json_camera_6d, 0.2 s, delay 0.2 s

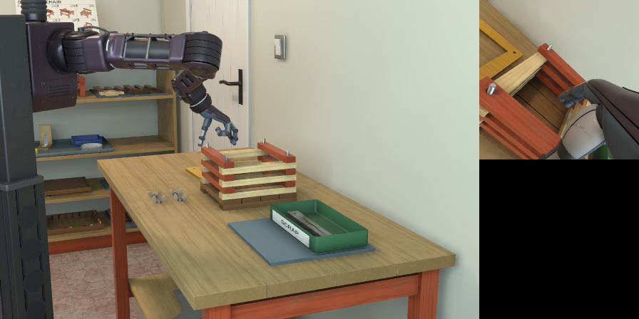R -65 -50 1862, -1 97 25, 93 -8 36, 81, tips 13 -10 103, 20 89 104, 6 89 106, -8 33 59, -18 32 54. Base. Camera 544, -1 -97 -23
{"arm": {"position": [-0.065, -0.050, 1.862], "rotation": [-0.368, -0.235, 0.900, 0.930, -0.079, 0.359], "gripper": 0.081, "thumb": [0.013, -0.010, 0.103], "index": [0.020, 0.089, 0.104], "middle": [0.006, 0.089, 0.106], "ring": [-0.008, 0.033, 0.059], "little": [-0.018, 0.032, 0.054]}, "base": [0.000, 0.000, 0.000]}

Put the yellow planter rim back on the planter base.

{"arm": {"position": [-0.065, -0.059, 1.861], "rotation": [-0.368, -0.235, 0.900, 0.930, -0.079, 0.360], "gripper": 0.081, "thumb": [0.013, -0.010, 0.103], "index": [0.020, 0.089, 0.104], "middle": [0.006, 0.090, 0.106], "ring": [-0.008, 0.033, 0.056], "little": [-0.018, 0.032, 0.050]}, "base": [0.000, 0.000, 0.000]}
